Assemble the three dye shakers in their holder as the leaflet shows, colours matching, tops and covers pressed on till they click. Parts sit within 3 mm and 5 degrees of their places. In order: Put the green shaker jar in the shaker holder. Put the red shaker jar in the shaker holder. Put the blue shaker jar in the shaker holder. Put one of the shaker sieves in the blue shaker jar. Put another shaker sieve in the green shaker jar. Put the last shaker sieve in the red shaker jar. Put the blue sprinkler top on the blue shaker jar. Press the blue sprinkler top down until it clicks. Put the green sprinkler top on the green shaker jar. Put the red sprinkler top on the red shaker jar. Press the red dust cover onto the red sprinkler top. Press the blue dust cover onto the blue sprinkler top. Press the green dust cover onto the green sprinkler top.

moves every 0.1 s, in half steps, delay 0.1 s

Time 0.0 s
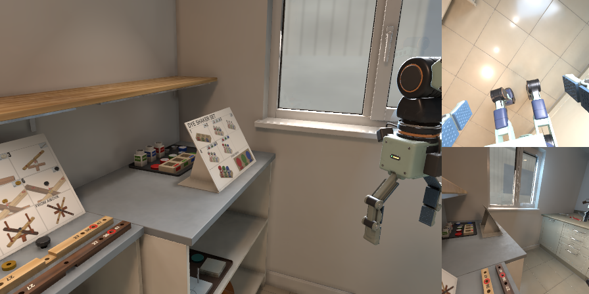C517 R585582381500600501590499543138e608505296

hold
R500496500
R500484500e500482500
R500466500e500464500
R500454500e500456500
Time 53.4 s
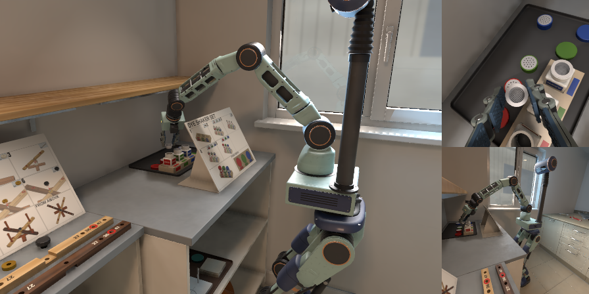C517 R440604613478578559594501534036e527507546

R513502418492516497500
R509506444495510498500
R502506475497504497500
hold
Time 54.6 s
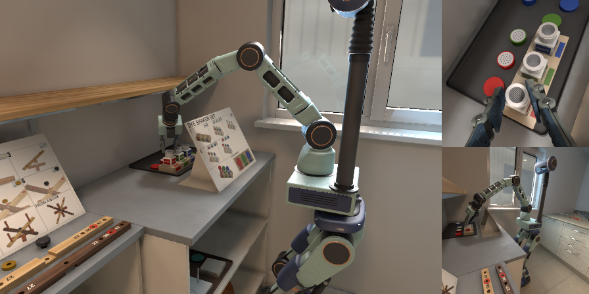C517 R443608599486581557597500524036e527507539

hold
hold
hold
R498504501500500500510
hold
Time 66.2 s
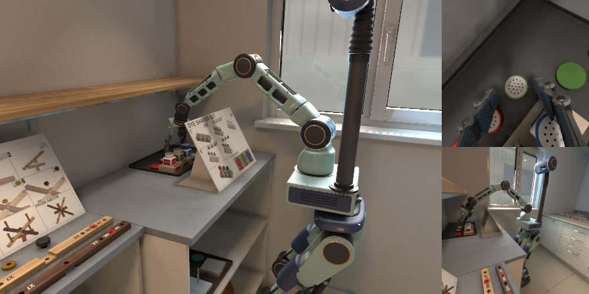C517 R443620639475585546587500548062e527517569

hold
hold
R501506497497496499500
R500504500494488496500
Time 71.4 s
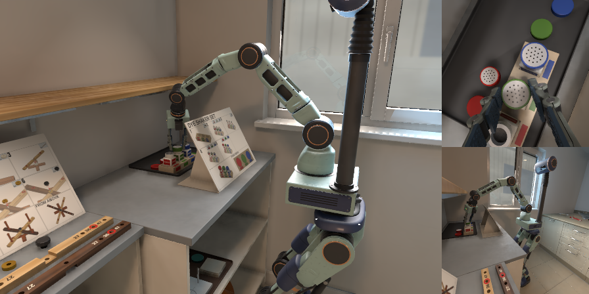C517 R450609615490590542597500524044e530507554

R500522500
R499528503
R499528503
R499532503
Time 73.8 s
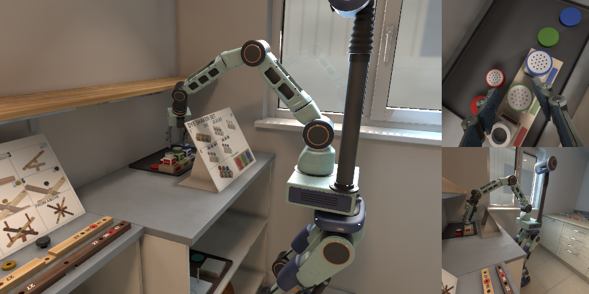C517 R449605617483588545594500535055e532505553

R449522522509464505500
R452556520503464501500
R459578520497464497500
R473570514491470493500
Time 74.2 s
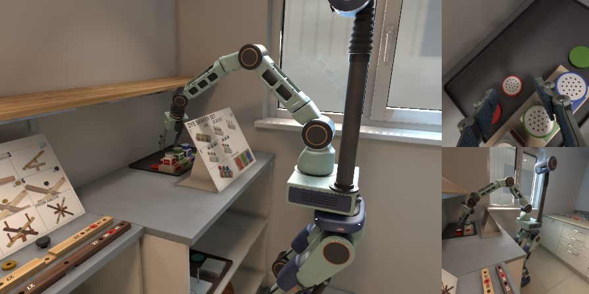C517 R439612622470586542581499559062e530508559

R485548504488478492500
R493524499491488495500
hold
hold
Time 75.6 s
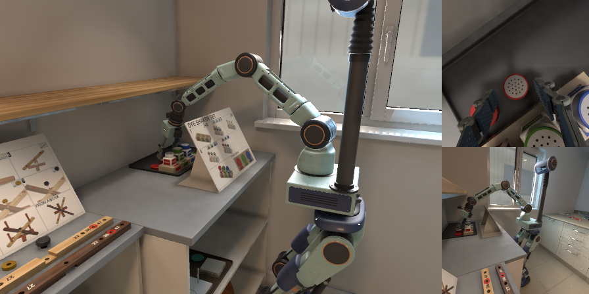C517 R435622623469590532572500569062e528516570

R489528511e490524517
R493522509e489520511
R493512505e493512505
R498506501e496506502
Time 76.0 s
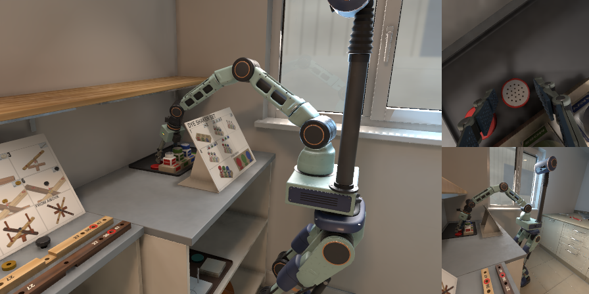C517 R433627625470590532572500569062e526521573

Re498502501
hold
R500498500500500500460
R500500500498500501460
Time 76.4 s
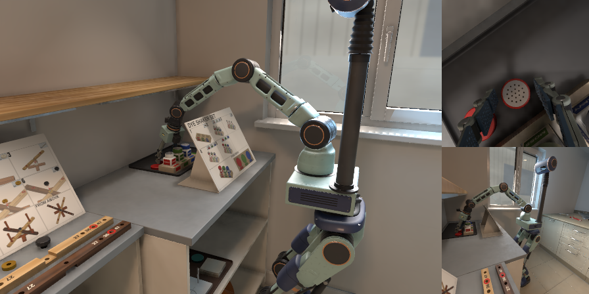C517 R433628625469590532572500569062e525522573

R500500500498500501460
R500500500500500500460
R500500500502500499490
R500500500500500500490
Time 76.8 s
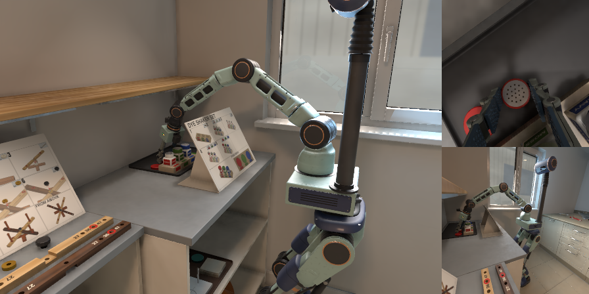C517 R433628625469590531572500569045e525522574

R500496500500500500490
R502476499503504501500
R507452495507508506500
R517426480513518510500
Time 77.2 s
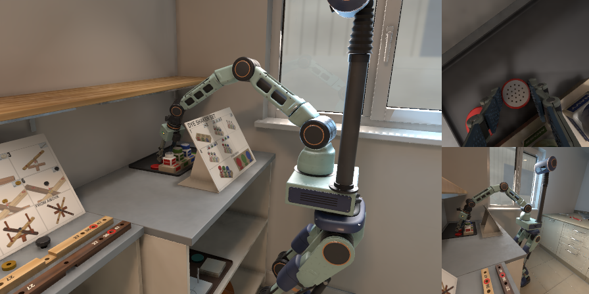C517 R433624625469589533573500568044e526520572

R524410466516526513500
R518408446515532511500
R513418434514536507500
R516448421512538503500
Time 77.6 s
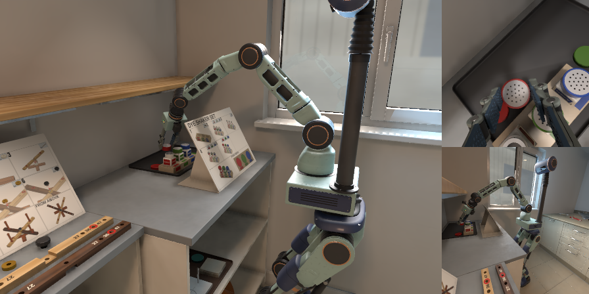C517 R438606616469582548585501553044e530507555

R522476414512538502500
R526504424510534502500
R525522441507530501500
R516520467504518500500
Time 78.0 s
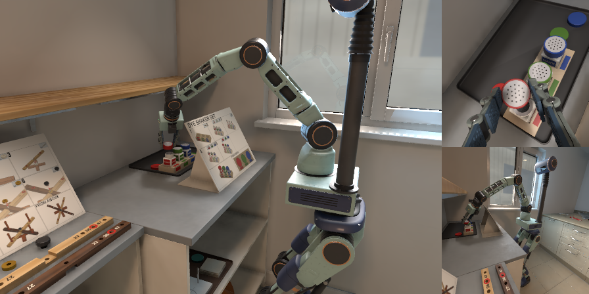C517 R442602599481577560596501529044e529505536

hold
hold
hold
R497512499
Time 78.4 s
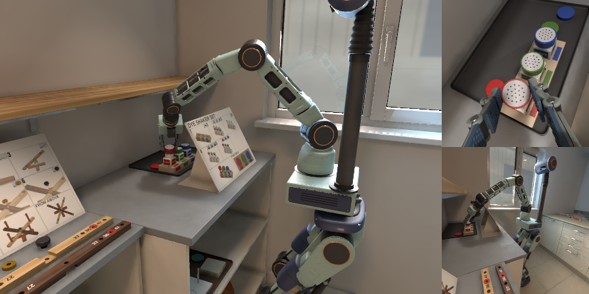C517 R444604597485577562597500524044e527506531

R497522499
R498520501
hold
R500500504
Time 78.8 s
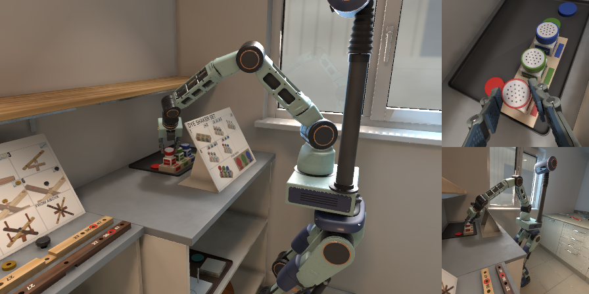C517 R443607597484577562597500524044e526507531

R498500510497500499500
R498502510488500497500
R501504506478500494500
R498504505471500493500
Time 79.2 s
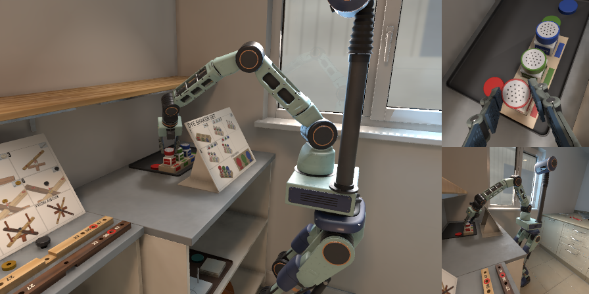C517 R443608598486580558597500524044e526508534

R497506503466500493500
R498506501477500497500
hold
R499498498
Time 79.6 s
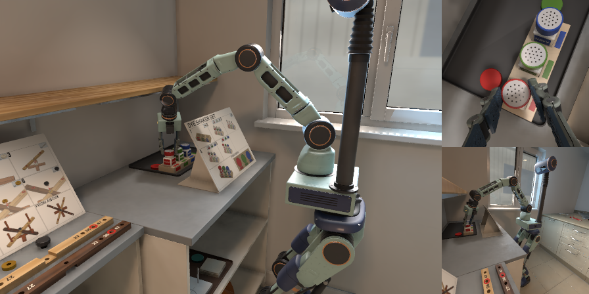C517 R443609599489590542597500524044e526508545

hold
hold
R500512500
R500524500
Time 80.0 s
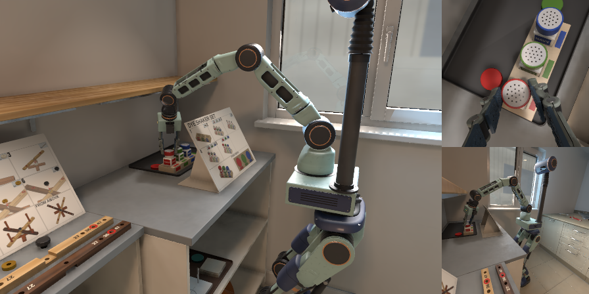C517 R443609599489590542597501524044e526508545

R499526503
R499530503
R499532503
hold
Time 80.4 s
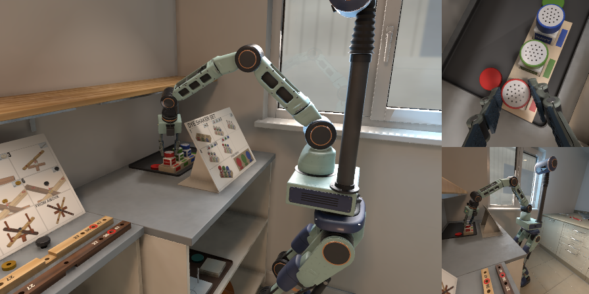C517 R443611599488590543597501524045e525509545

R500516500
R499502498
R499490498
R499480498
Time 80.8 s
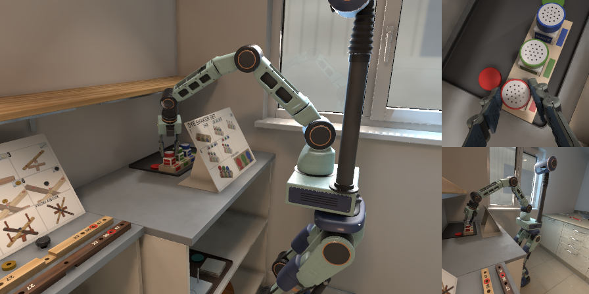C517 R443611599489590543597500524044e525509545

R500480500
hold
R499498498
hold
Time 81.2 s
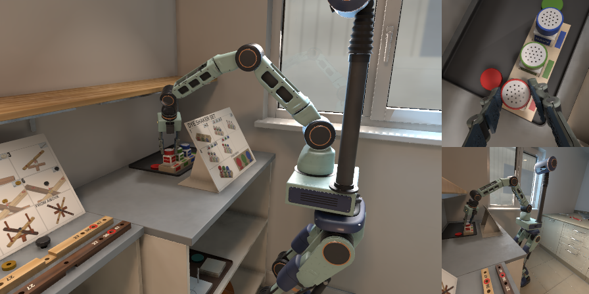C517 R443609599489590542597500524044e526508545

R499500498
R500512500
R500522500500500500510
R500518500
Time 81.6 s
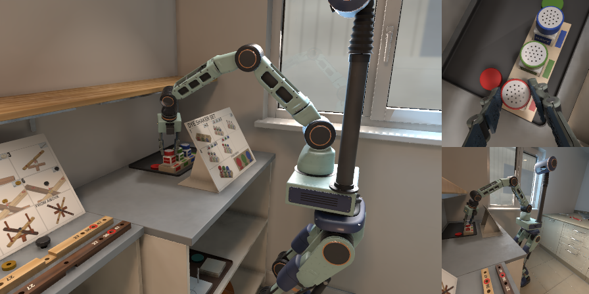C517 R443610599489590543597500524044e526508545

hold
hold
R500498500
R500482500500494500500
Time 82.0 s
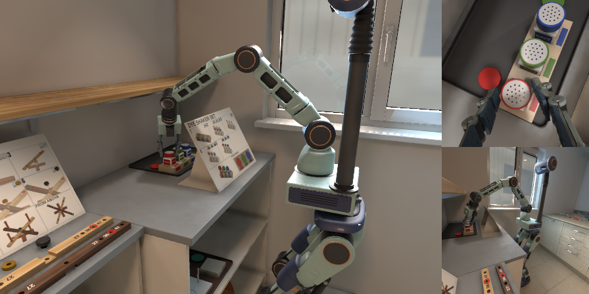C517 R443612599489590543597500524055e525509545

R500466504502488499500
R493462514505478502500
R479472522506468504505
R465492526505462502500
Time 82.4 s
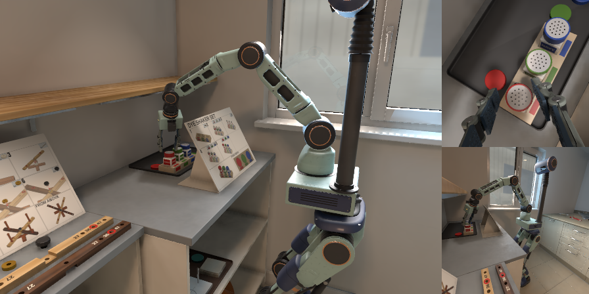C517 R442605601483589543593500536055e528506545

R455518522505462502500
R449554518501462502500
R453576512497462497500
R468572507491468493500
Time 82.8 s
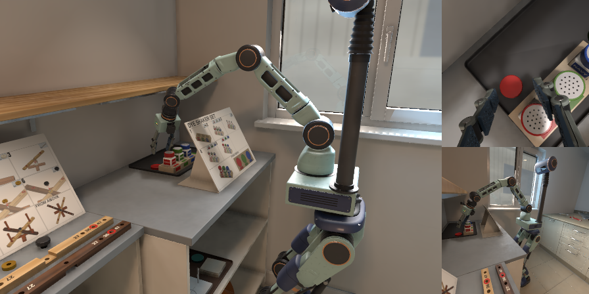C517 R432612605471588538579500561060e527509552

R483550501487476490500
R496522500491488495500
hold
hold
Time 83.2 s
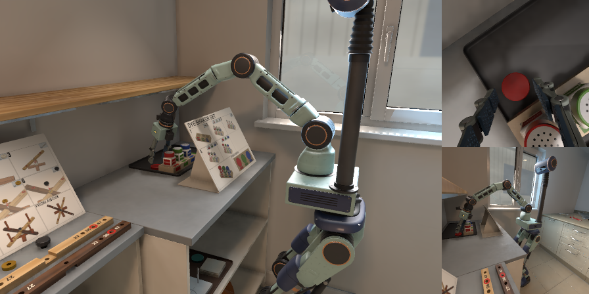C517 R429621606471591528570500572060e524516562

R499498498500500500500
hold
hold
R497512503
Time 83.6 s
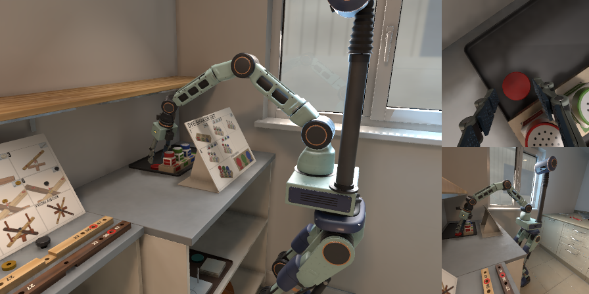C517 R428621606471591528570500572060e524516562

R493522509
R489530511e487522516
R489530511
R491524510
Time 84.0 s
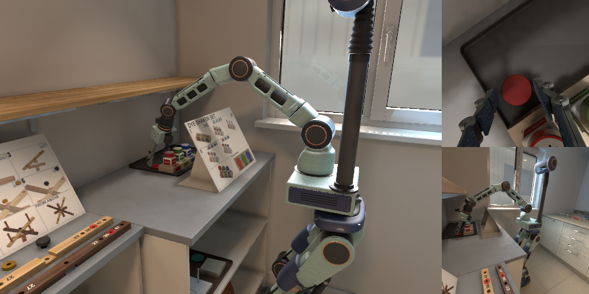C517 R427626607471591528570500572060e522519564

R495514504
R498506501
hold
hold
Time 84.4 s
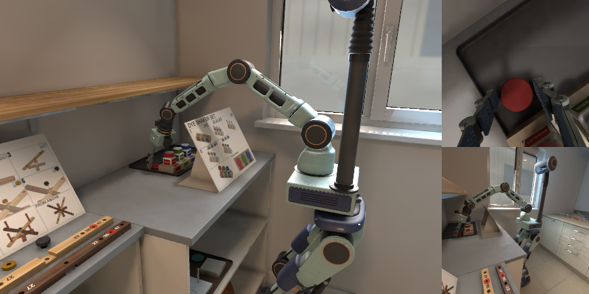C517 R426628608471591528570500572060e520522565

R500500500500500500460
R500500500500500500460
R500500500500500500460
R500500500500500500460
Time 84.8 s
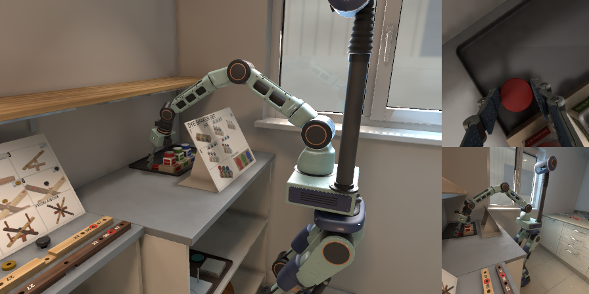C517 R426628608471591528570500572052e520522565

R500500500500500500490
R500500500500500500490
R500498500500500500490
R502484499
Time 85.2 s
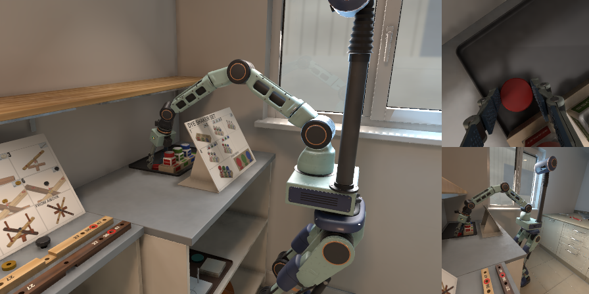C517 R426628608471591528570500572051e520522565

R506468498503500503500
R515448494508504509500
R522434491514510513500
R520418491517516514500
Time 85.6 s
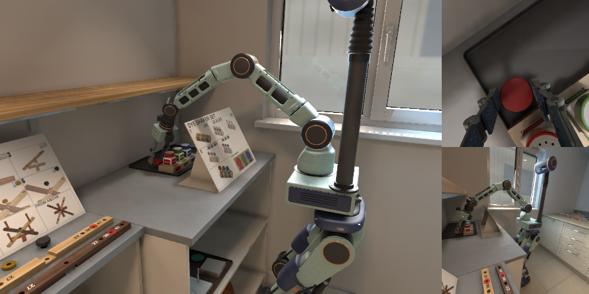C517 R428620607467588533571501570051e523517562

R516410491516522513500
R517418488512526508500
R523438483508530503500
R535470476504530500500
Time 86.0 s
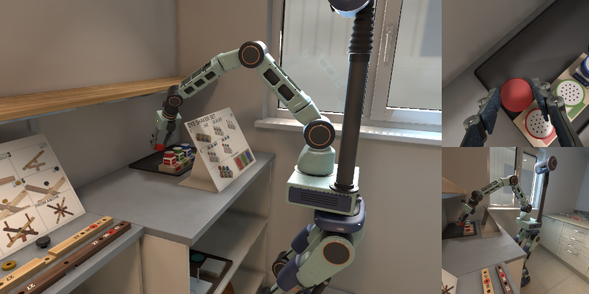C517 R432602605466582547582501558051e529506547

R544496470502530499500
R546514471502526499500
R543522473502520499500
R526516484499512498500
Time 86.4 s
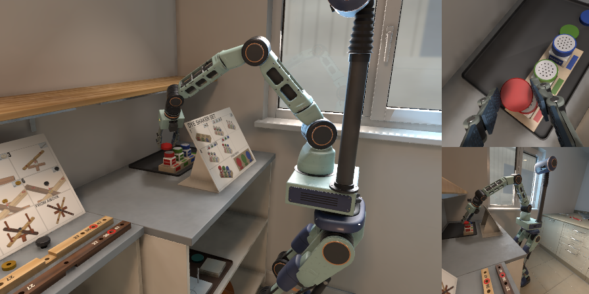C517 R441602599476581554592500540051e531503538

R508506494
hold
hold
R500512500
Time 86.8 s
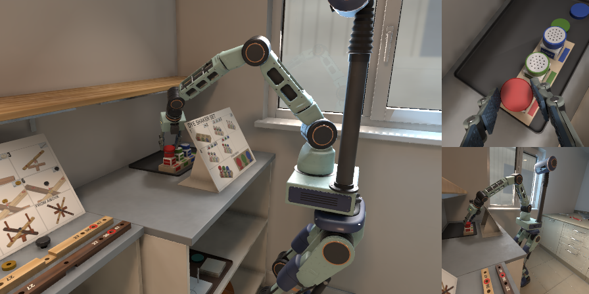C517 R444603597479581555593500536051e531503536

R500522500
R499518503501500502500
R496506506498500501500
R497500508492500497500
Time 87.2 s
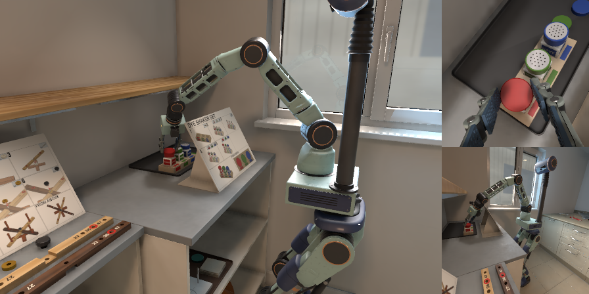C517 R443606598478581555593500536051e530504535

R497500508482500493500
R496504506475500491500
R498506505472500490500
R498506501482498493500
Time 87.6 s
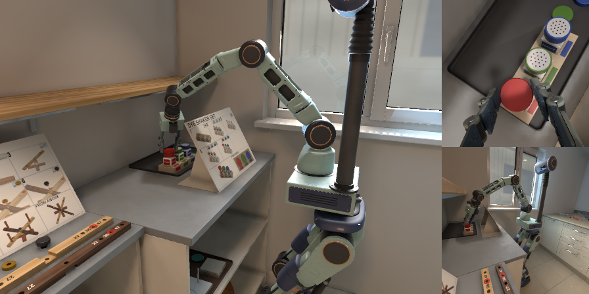C517 R443607599484589543593500536051e529505543

hold
hold
hold
hold
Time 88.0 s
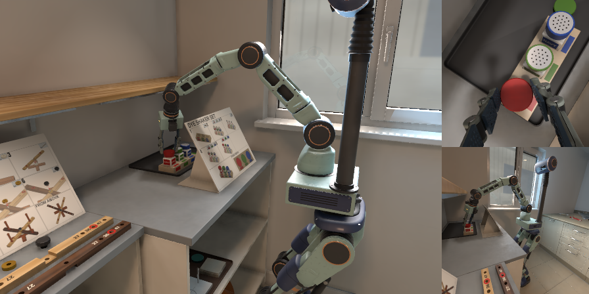C517 R443607599485591538593500537051e529506548

R501506502
R501514502
R498522501
R498530501
R498532501
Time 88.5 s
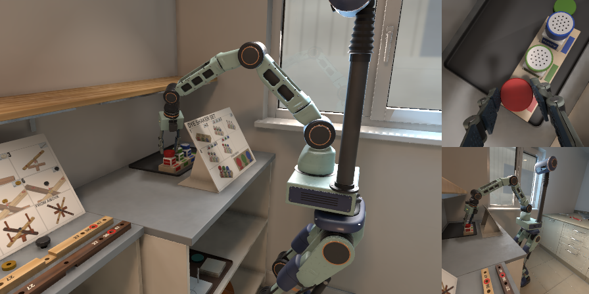C517 R443608599485591538593500537051e528506548

hold
R499522498
R499510498
R498498496
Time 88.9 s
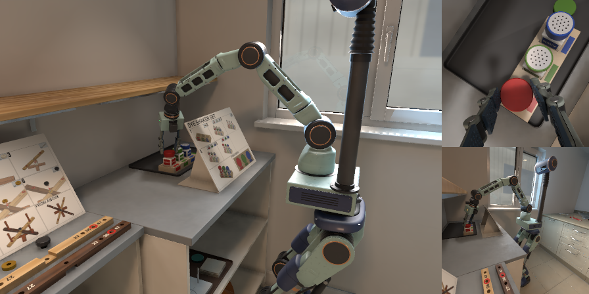C517 R443608599485591539593500537051e528506547

R499486498
R499486498
hold
R499498498
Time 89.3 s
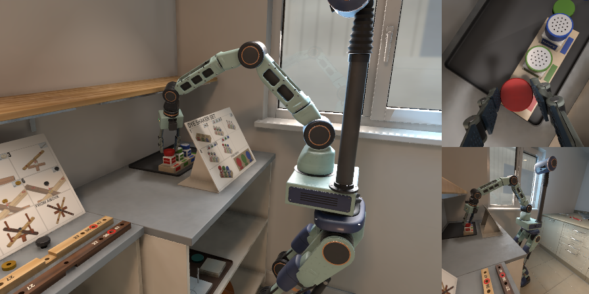C517 R443606599485591538593500537051e529506547

hold
R499500498
R499508498
R500516500498500501510
R500514500
